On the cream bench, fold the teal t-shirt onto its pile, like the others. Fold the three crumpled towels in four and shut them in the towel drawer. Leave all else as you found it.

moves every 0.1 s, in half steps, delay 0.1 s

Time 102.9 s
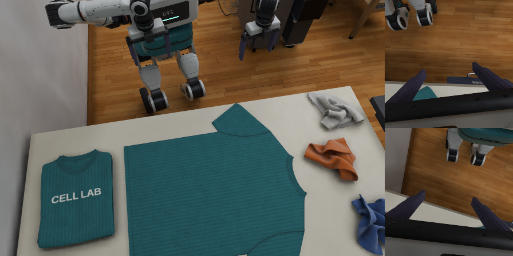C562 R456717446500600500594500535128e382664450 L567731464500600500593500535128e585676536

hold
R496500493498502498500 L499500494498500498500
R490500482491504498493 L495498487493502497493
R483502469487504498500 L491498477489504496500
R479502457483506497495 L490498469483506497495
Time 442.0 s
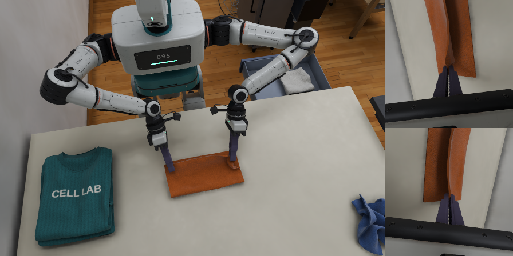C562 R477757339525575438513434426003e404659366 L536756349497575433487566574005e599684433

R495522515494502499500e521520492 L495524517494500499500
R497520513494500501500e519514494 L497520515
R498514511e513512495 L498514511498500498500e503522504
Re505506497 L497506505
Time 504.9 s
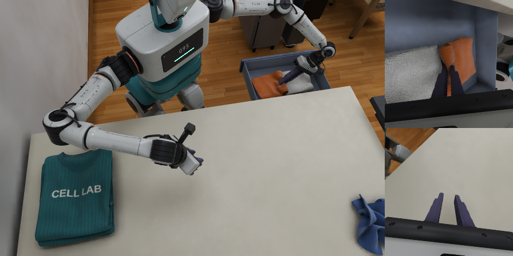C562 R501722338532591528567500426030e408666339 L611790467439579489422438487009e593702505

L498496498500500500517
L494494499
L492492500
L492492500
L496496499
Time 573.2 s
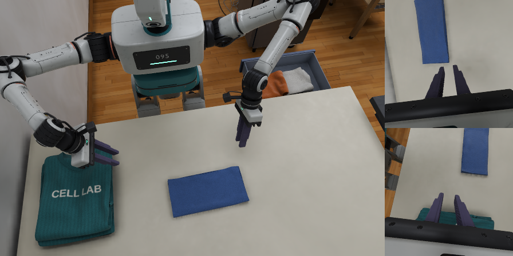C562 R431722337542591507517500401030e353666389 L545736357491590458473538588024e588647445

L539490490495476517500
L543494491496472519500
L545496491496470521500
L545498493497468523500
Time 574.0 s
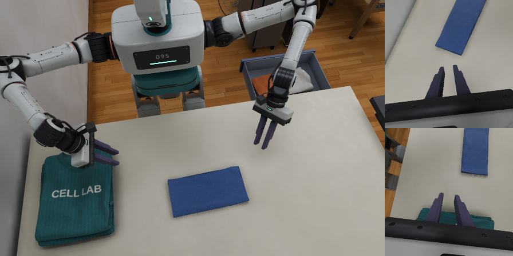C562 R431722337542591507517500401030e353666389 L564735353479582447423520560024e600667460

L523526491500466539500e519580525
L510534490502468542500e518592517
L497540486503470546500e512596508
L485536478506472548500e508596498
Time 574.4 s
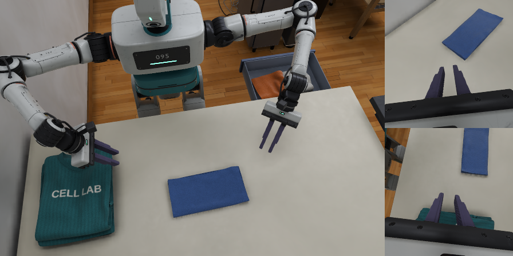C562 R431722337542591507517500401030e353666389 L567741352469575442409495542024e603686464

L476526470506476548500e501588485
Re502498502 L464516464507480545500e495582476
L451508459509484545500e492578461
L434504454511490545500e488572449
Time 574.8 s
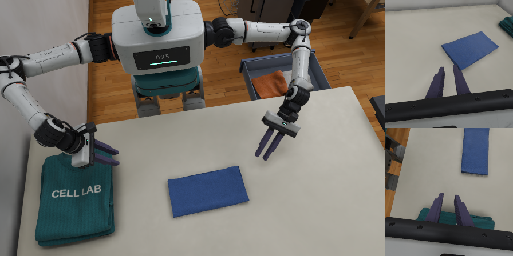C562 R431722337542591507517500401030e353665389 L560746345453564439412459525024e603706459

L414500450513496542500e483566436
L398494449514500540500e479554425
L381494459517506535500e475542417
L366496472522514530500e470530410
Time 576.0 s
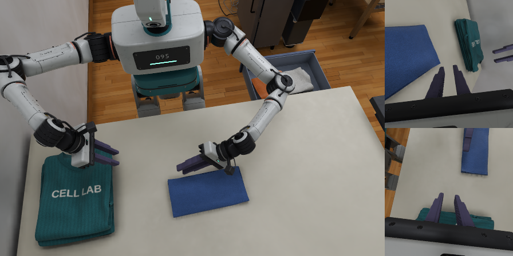C562 R431722337541591507517500401030e353665389 L480744335420559489440420507024e577708400

L437510523514512471500e443424440
L455514519511508465500e438420447
Re498502500 L472516512509504463500e438418457
L489516506505502462500e438420468
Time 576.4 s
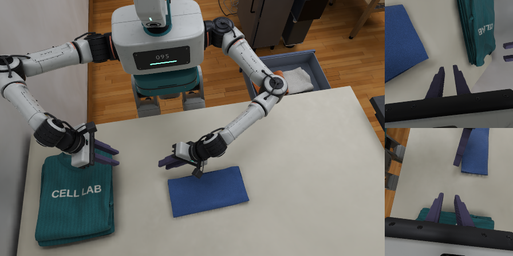C562 R431722337541591507517500401030e353666389 L467748340438579503421438503024e564691389

L504512497500498461500e438420476
R500500500 L514508491498494462500e438420484
L525502483496492462500e440420494
L532496477494490462500e443426501
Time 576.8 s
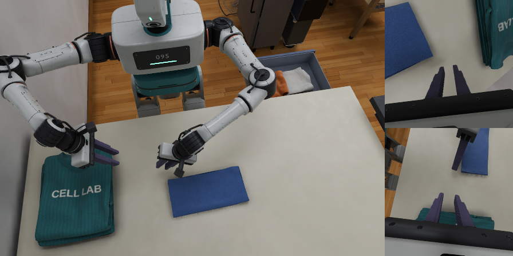C562 R431722337541591507517500401030e353666389 L469749339461592502408461501024e550673385

L538490474491488465500e446434505
L541484471489486467500e449440508
L543478471488486470500e451444512
L541474469489486474500e456450515
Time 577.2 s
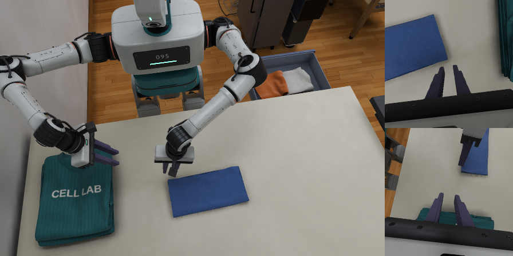C562 R431722337542591507517500401030e353666389 L477747332486599493401485494024e539660387

L537474472489488476500e460460514
L536474474489488478500e464466515
L532474477488490482500e470470514
L527474482491492486500e476474513
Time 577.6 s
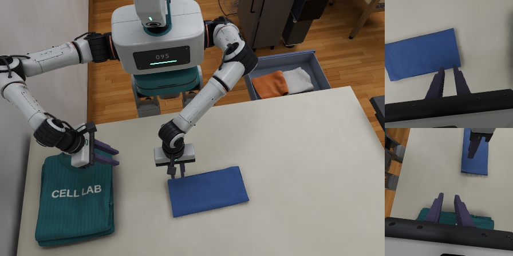C562 R431722337542591507517500401030e353666389 L486740326506598482401503484024e531652390

L522478485492492489500e480480510
L514484489494494491500e486486509
L509490494497496495500e489492506
L505494497
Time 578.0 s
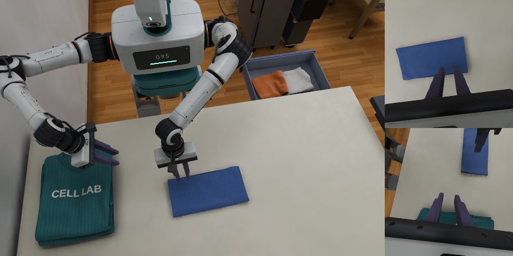C562 R431722337542591507517500401030e353666389 L490736324513597479403508479024e528648392

hold
hold
hold
L493508495500500500503
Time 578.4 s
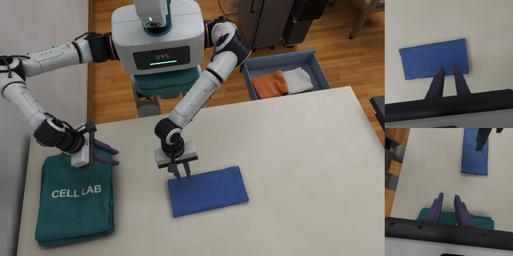C562 R431722337542591507517500401030e353666389 L490736323513597478403508478024e528648392

L485516489502500498508e489524484
L478526482e483540475
L473532477504500497513e478554472
L473536479504500497500e474560471
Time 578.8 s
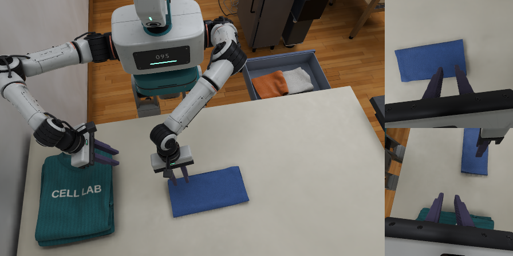C562 R431722337541591507517500401030e353666389 L486741320515597480403511479037e524657387

L478538480504500497506e475558477
L482540481504502497500e476556480
L485542485504500497500e476556482
L489544486502500498500
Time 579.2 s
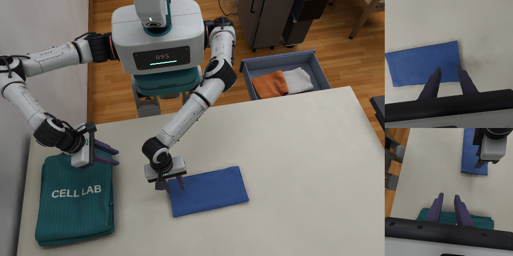C562 R431722337542591507517500401030e353666389 L481751316517597484403514479043e518670383

L494546489502500498500
L496546491e488546490
L496546493502500498503
L499538494
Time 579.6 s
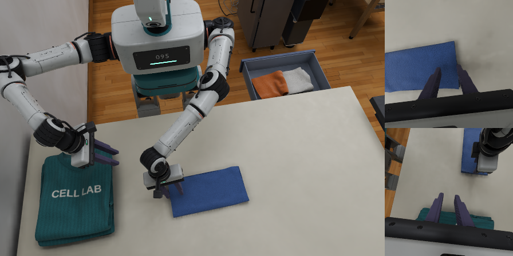C562 R431722337542591507517500401030e353666389 L480760314519597486403515479043e514680381

L499526496
L500512498
L500504500500500500503
hold
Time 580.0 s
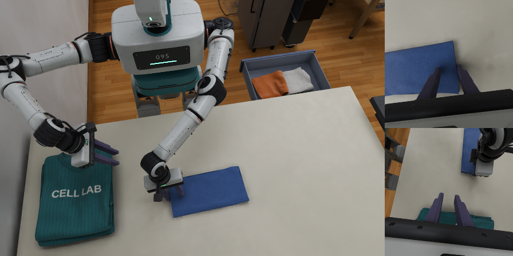C562 R431722337542591507517500401030e353666389 L480764313519597486403516479046e513682381

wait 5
L500502500
L498504498
L498506498
L500508498
L502506498
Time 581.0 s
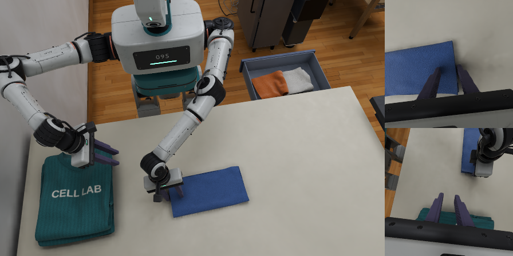C562 R431722337542591507517500401030e353666389 L480765313519597486403516479046e512684381

L500506500500500500497
L500506500500500500496
L500508500500500500509
L502508500500500500504
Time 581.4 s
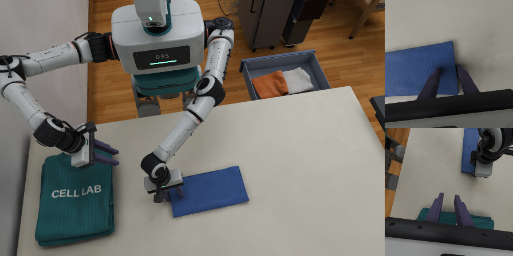C562 R431722337542591507517500401030e353666389 L480765313519597486403515479045e512684381

L506508501
L506506501502500498504
L506506501502500498490
L508508500500500498490
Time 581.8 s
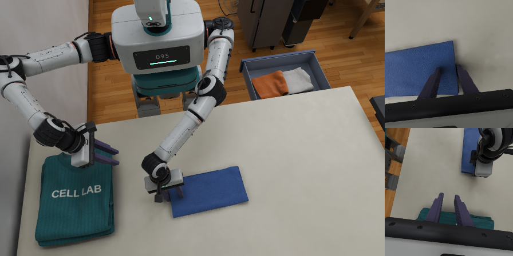C562 R431722337542591507517500401030e353666389 L480765313518597486403515479040e513684381

L509506502500500498496
L511506502502500498490
L511506502502500498490
L511506502500500498490
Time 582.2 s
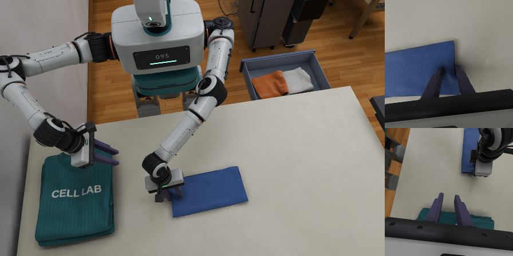C562 R431722337542591507517500401030e353666389 L481766313518597486403515480031e514683380

L508506500500500498496
L508506500502500498492
hold
L508508500500500500490
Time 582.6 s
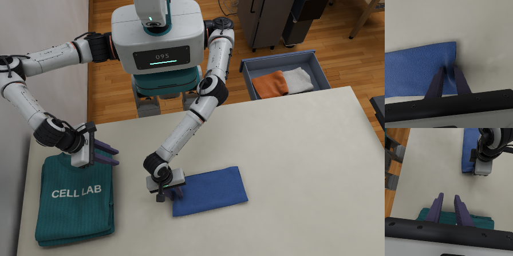C562 R431722337542591507517500401030e353666389 L482766313519597486403516480027e515683380

L511508502
L506508501500500500491
hold
L502508502
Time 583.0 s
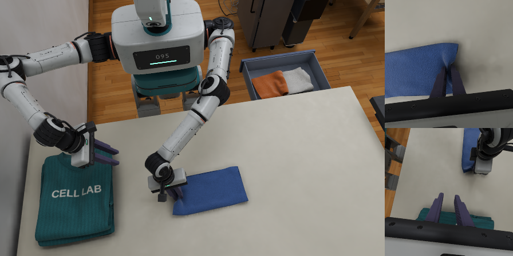C562 R431722337542591507517500401030e353666389 L483766314519597486404516479013e516682380

L504508501
L506508501500500502494
L506508501
L504510501500500500495
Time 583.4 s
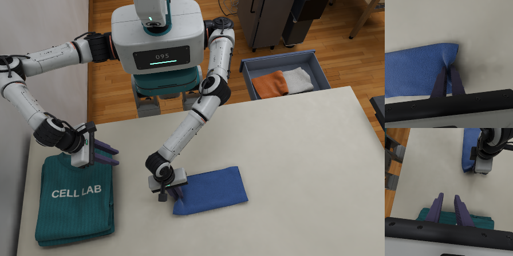C562 R431722337542591507517500401030e353666389 L484765314519597485403515479011e517682380

L502510502502500500495
L502510502502500500495
L502510502
hold
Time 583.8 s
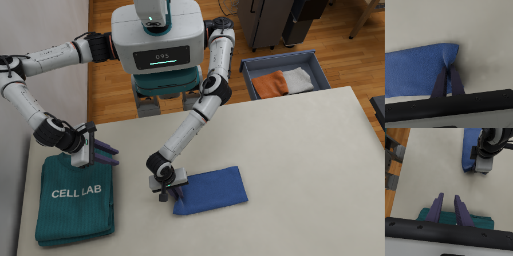C562 R431722337542591507517500401030e353666389 L484765314519597486403516480011e517682380

hold
L502500502502498498500
L502490500503498493500
L502480500504500491500
L502472502504500489500e476508503
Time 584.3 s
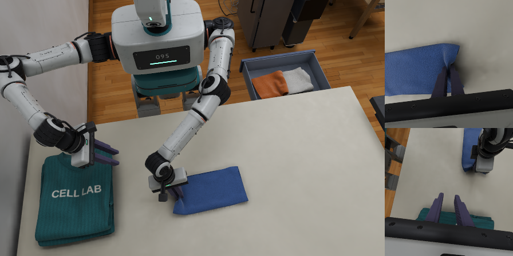C562 R431722337542591507517500401030e353666389 L485763314523597488404520479009e514682381

L509462502502498489500
L517460505502500491500
L523460503501500494500
L526462505
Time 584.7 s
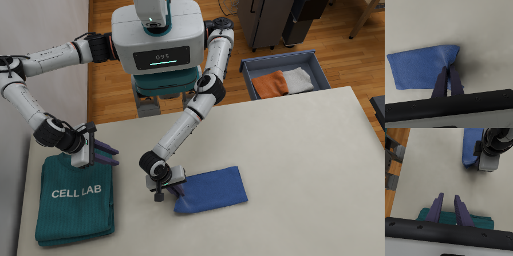C562 R431722337542591507517500401030e353666389 L488754314529595489406526479009e514679381

L526466507500500502500
L526468507499500506500
L530468506499500506500
L532470506500500508500
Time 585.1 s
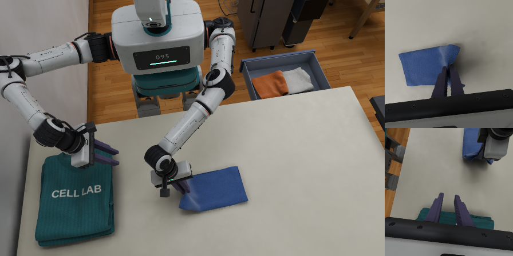C562 R431722337542591507517500401030e353666389 L493748316526596488405523479009e524672382

L532476508498500511500
L534480507498500511500
L534484507499500515500
L532486508496498519500
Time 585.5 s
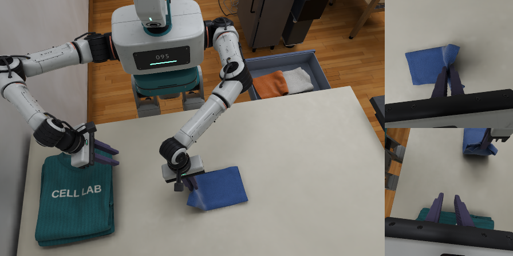C562 R431722337542591507517500401030e353666389 L500742317518597486403515479009e537667384

L534488507496498521500
L536488507497500523500
L536492507495500524500
L537494509494500522500
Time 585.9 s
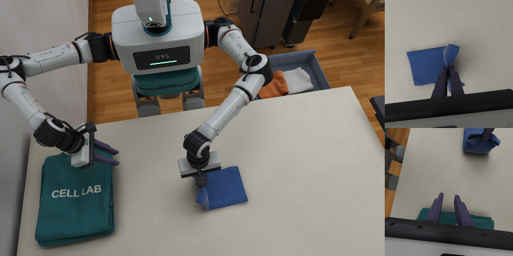C562 R431722337542591507517500401030e353666389 L508740319502599483402498478009e555666390

L537496509497500523500
L534498507497500523500
L534504507495500524500
L534506507495500526500
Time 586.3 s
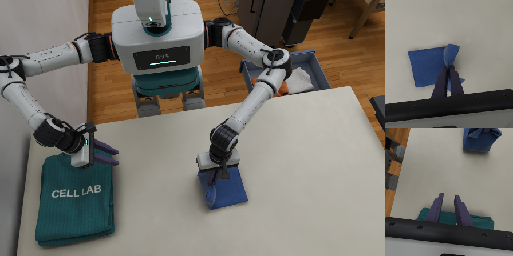C562 R431722337542591507517500401030e353666389 L516739320485597479404481479009e571669397

L537510509495500527500
L536512507495500526500
L534514507495500526500
L530514508495500526500
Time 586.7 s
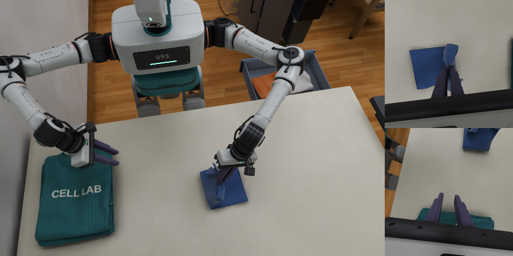C562 R431722337542591507517500401030e353666389 L525742322465590475411459480008e583677406

L530516506495500526500
L530516506495500527500
L530520506493500528500
L528522507493500528500
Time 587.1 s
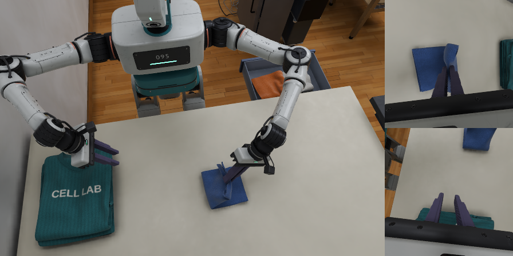C562 R431722337542591507517500401030e353666389 L531745324449581472420443482008e591687414

L524526505493500528500
L521528504493500528500
L519528504493498526500
L519530504495498526500
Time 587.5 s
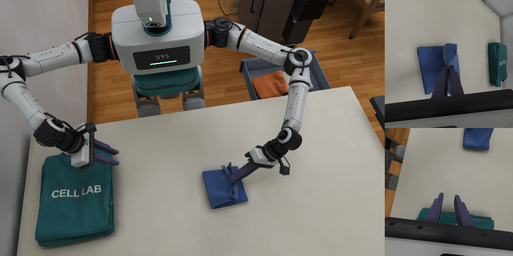C562 R431722337542591507517500401030e353666389 L536751325434568468433427485008e595696420

L517530505495500524500
L515528503494500520500
L511522502497500515500
L507516503498500509500
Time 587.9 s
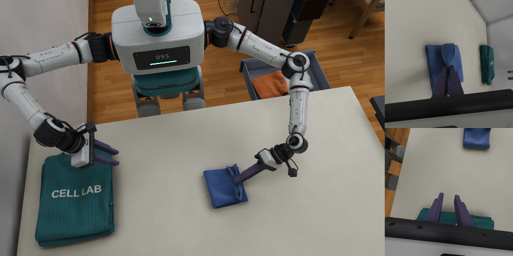C562 R431722337542591507517500401030e353666389 L540757326424555465446417488008e595704422

L502508502499500504500
L502504500
hold
hold
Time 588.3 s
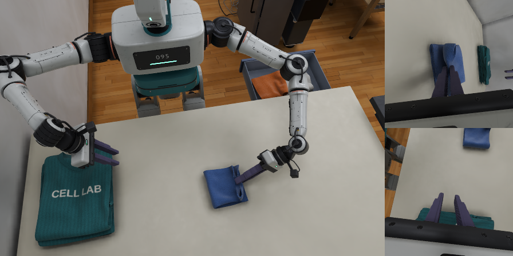C562 R431722337542591507517500401030e353666389 L540759326422552465448415488008e594705422

hold
L498496500500500500514
L496492501
L496492499
L498494498
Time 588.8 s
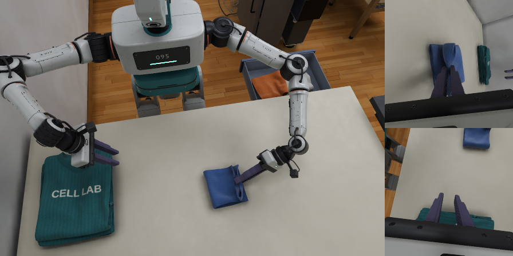C562 R431722337542591507517500401030e353666389 L540757326422552465448415488022e595704422

hold
L498498500
hold
L502500500
L506502501
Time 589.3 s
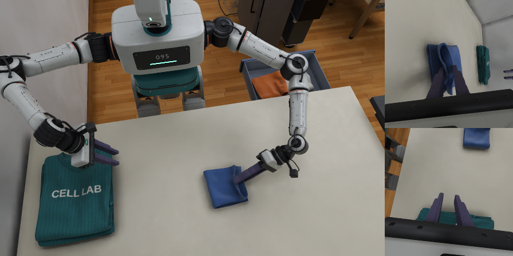C562 R431722337542591507517500401030e353666389 L539757326422552465448415488022e595704422

L511502504
L517500505
L524500505
L527500505
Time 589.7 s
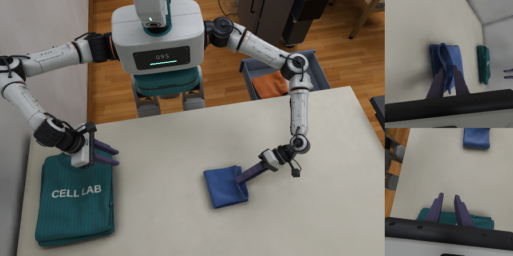C562 R431722337542591507517500401030e353666389 L542757326422552465448415488022e595704423

L530500506500502498500e502488500
L530498506499502496500e502488502
L530494506501500494500
L526494507502500491500
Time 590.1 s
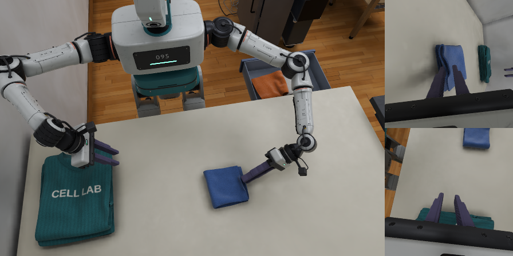C562 R431722337542591507517500401030e353666389 L550757328424554466446417488022e596702424

L522490506503500487500
L515486505505500483500
L513482503504500481500
L511478504504500479500
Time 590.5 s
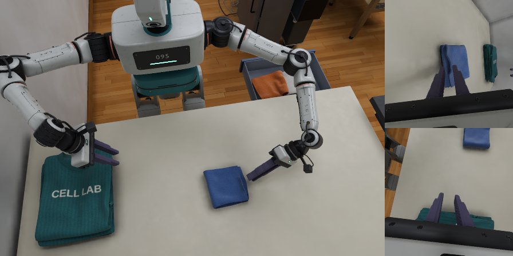C562 R431722337542591507517500401030e353666389 L553754329429563467438423487022e597698425

L509476502504500481500
L504476501503500485500
L502484502504500489500
L502492502
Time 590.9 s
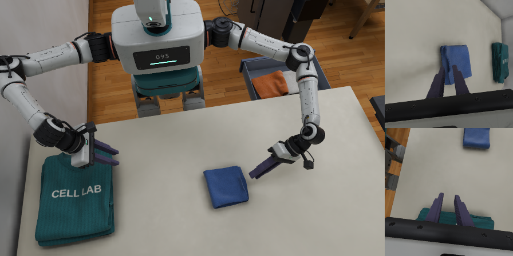C562 R431722337542591507517500401030e353666389 L555749329438572468428432485022e597693425

hold
hold
L496500499501502496504
L491502498504502491512
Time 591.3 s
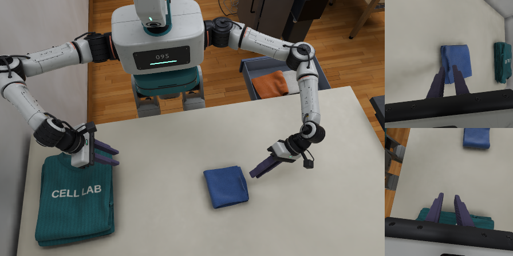C562 R431722337542591507517500401030e353666389 L555749330440573469427433484022e597692425

L489504494507502486500
L489506494511504482514
L487508495512506479500
L485508495512504477510
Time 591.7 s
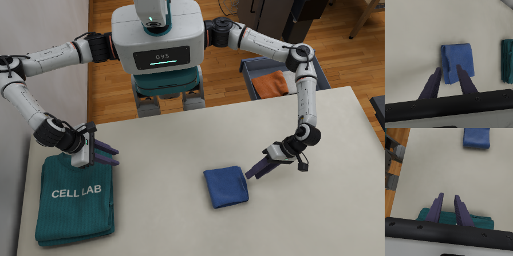C562 R431722337542591507517500401030e353666389 L552750328449583477418445482043e594689418

L485508497514504477500
L485508495514504477503
L485514495512504479500
L483518495511504482500
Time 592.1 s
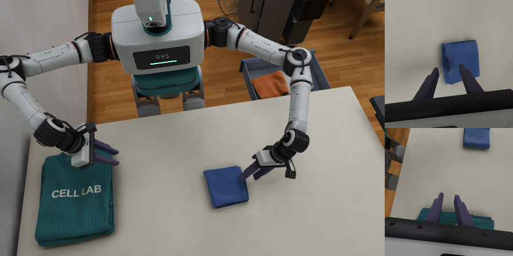C562 R431722337541591507517500401030e353666389 L549752327462592486411460480056e588685410

L485528497511502483500
L485534497509502484500
L489536498506502489500
L493532497505502493500
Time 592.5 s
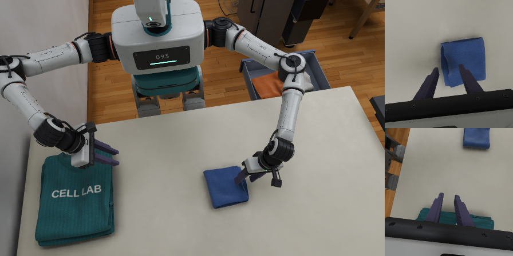C562 R431722337542591507517500401030e353666389 L545759327474596494406474480056e582685403

L498526498
L498518500500500498500
hold
L500502500
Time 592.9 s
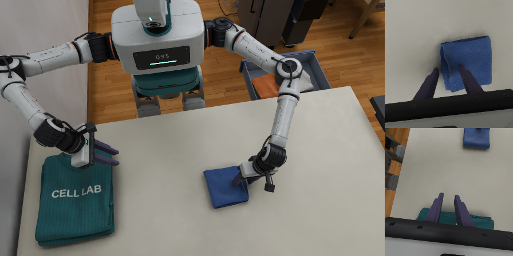C562 R431722337542591507517500401030e353666389 L545763327476597495405476480056e581687402

hold
hold
L498504500
L494508499
L494510499
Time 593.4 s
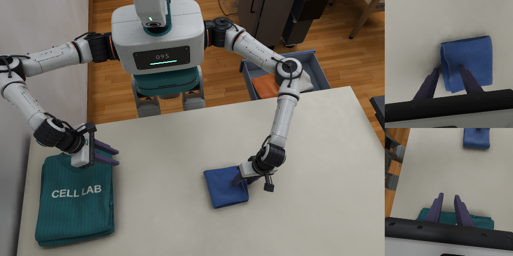C562 R431722337542591507517500401030e353666389 L544764326476597495405476480056e581687401

L496508499
L498506500
L500504500
L500504500
L500506500
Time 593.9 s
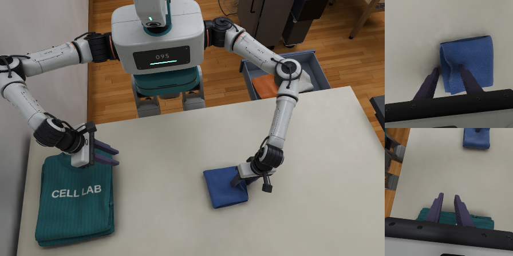C562 R431722337542591507517500401030e353666389 L544765326476597495405476480056e580688401

L498506500500500500496
L496508499
L494508499500500500491
L494506499
L494504499500500502495
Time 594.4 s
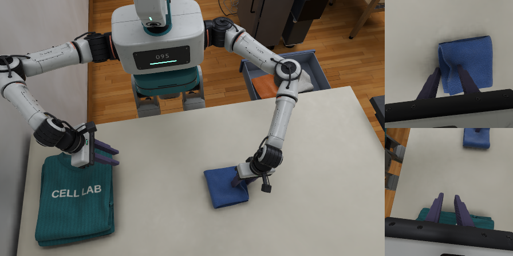C562 R431722337542591507517500401030e353666389 L544765326477597495405477479047e580688401

L492506500
L494506499500500500495
L494506499
L496506499502500500496
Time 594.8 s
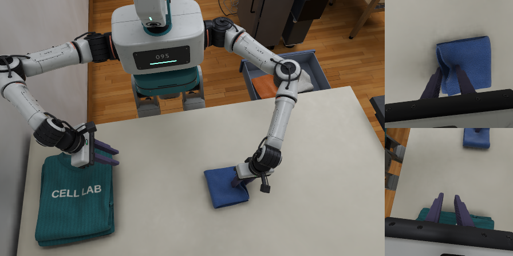C562 R431722337542591507517500401030e353666389 L542765326476597494405476479037e580688401

L494508499
L494508499500500500495
L494508499
L496510501500500500494
